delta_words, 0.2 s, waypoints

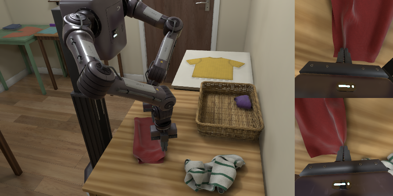R 17 773 773, 0 100 0, 100 0 7, 2. L -21 805 1020, 0 100 0, -100 0 -3, 2. Base. Camera 820, -4 54 84, 100 8 0

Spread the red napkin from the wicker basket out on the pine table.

R right 0 close 2 L right 1 up 13 away 1 tipaway 0 close 1 B500500500
